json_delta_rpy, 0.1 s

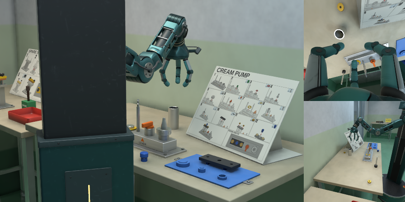R 469 -441 1059, 0 0 -100, -91 41 0, 60, tips 0 -38 152, 33 19 152, -33 19 152. Base. Camera -1296 146 1397, 94 -26 -22, -26 -96 0

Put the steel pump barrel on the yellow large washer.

{"base": {"forward": 6.6, "left": -0.1, "turn_left": -1.2}}
